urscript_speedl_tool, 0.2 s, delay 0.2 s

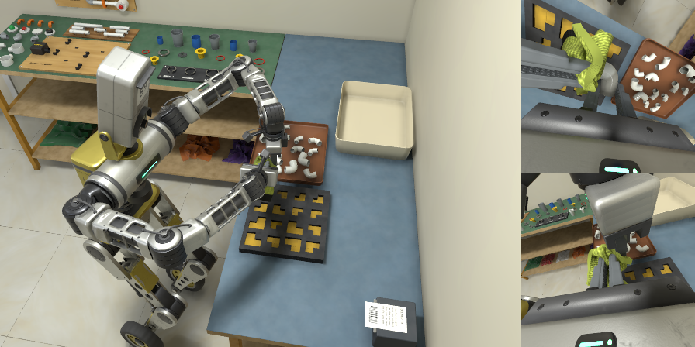R -5 1062 1034, 18 43 88, 98 0 -20, 6. L 24 1084 1075, 1 100 5, 0 -5 100, 26. Base. Camera 1292, -1 73 68, 100 2 0

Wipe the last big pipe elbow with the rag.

speedl(in_tool([-0.032, -0.077, -0.011, -0.02, 0.18, -0.02]), a=5) # right
rq_move(245) # right
speedl(in_tool([0.029, 0.031, 0.002, 0.11, 0.09, -1.39]), a=5) # left
rq_move(254) # left
set_base([0.000, 0.000, 0.00])
